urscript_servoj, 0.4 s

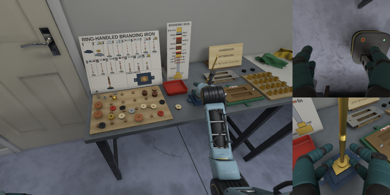R joints 11 7 10 113 -14 -71 109, 571 -408 852, 72 -43 -55, -51 -86 0, 32, tips 19 -24 131, 19 24 131, -19 25 131, -19 -25 131. L joints 85 114 -105 143 -105 76 -59, 250 370 789, 0 0 -100, 0 -100 0, 112, tips 19 66 131, 19 -66 131, -19 -66 131, -19 66 131. Torso joints 599. Base. Head -12 45. Camera 131 -15 1302, 69 -15 -71, -21 -98 0
servoj([0.1876, 0.1161, 0.1819, 1.9643, -0.2451, -1.2345, 1.9085]) # right
rq_move(181) # right
set_thumb([0.019, -0.024, 0.131]) # right
set_index([0.019, 0.024, 0.131]) # right
set_middle([-0.019, 0.025, 0.131]) # right
set_ring([-0.019, -0.025, 0.131]) # right
servoj([1.4778, 1.9876, -1.8356, 2.5034, -1.8315, 1.3338, -1.0289]) # left
rq_move(0) # left
set_thumb([0.019, 0.066, 0.131]) # left
set_index([0.019, -0.066, 0.131]) # left
set_middle([-0.019, -0.066, 0.131]) # left
set_ring([-0.019, 0.066, 0.131]) # left
set_torso([0.599])
set_base([0.000, 0.000, 0.0000])
set_head([-0.2079, 0.7844])

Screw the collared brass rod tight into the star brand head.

servoj([0.1807, 0.5977, 0.3585, 1.6142, 1.2205, -1.2443, 0.7982]) # right
rq_move(182) # right
set_middle([-0.019, 0.026, 0.131]) # right
servoj([1.4772, 1.9837, -1.8369, 2.5008, -1.8330, 1.3331, -1.0274]) # left
set_base([0.000, 0.000, 0.0004])
